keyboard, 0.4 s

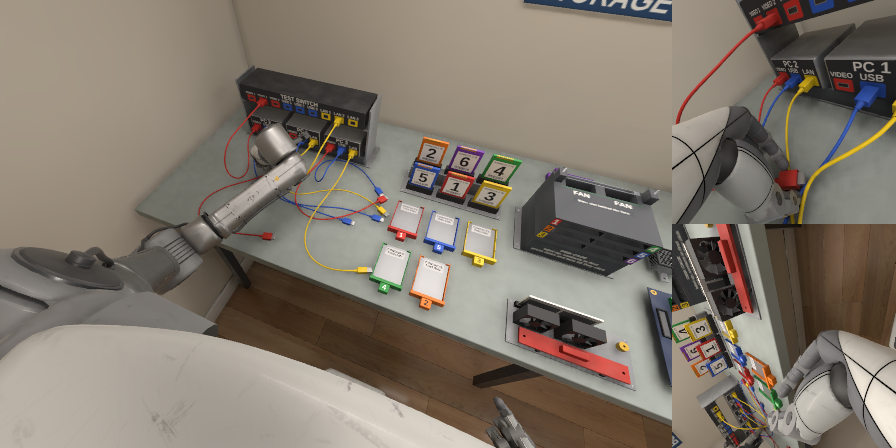R 275 547 9, -43 -32 85, 22 87 44, 9, tips 16 33 135, 16 68 135, 7 47 80, -11 44 71. L -189 618 639, 8 99 13, 69 4 -72, 15, tips 15 -29 134, 17 -73 135, 7 -46 80, -11 -43 71. Base. Head 22 55. Camera 637, 0 82 57, 100 0 0

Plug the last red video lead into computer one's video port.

R> x1 L> a13 r4 s8 k1 e10 l2
